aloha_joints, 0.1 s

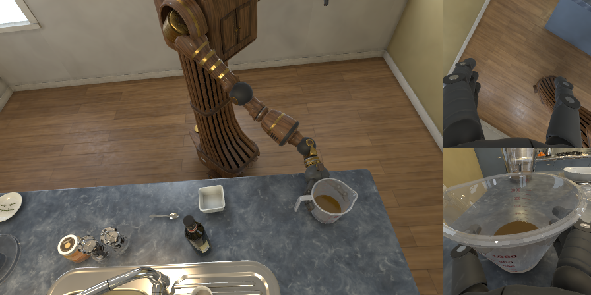R joints 46 -6 27 86 40 11, 849 -297 64, 80 -56 -23, -58 -82 0, 118, tips 0 -73 144, 23 65 146, 0 63 146, -23 62 147. L joints 35 90 133 -81 95 -64, 418 372 437, 43 -5 -90, -30 -95 -9, 126, tips 0 76 145, 23 -74 147, 0 -74 147, -23 -74 147. Torso joints 890. Camera 934 -809 1022, -47 37 -80, 72 69 -10
[0.615, 1.571, 2.321, -1.416, 1.655, -1.124, 1.00, 0.000, 0.076, 0.145, 0.023, -0.074, 0.147, 0.000, -0.074, 0.147, -0.023, -0.074, 0.147, 0.802, -0.105, 0.468, 1.499, 0.691, 0.189, 0.94, 0.000, -0.073, 0.144, 0.023, 0.065, 0.146, 0.000, 0.063, 0.146, -0.023, 0.062, 0.147, 0.890]

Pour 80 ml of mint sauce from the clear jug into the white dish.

[0.615, 1.572, 2.322, -1.416, 1.654, -1.124, 1.00, 0.000, 0.076, 0.145, 0.023, -0.074, 0.147, 0.000, -0.074, 0.147, -0.023, -0.074, 0.147, 0.807, -0.106, 0.459, 1.494, 0.692, 0.196, 0.87, 0.000, -0.062, 0.148, 0.023, 0.061, 0.148, 0.000, 0.060, 0.148, -0.023, 0.058, 0.149, 0.890]
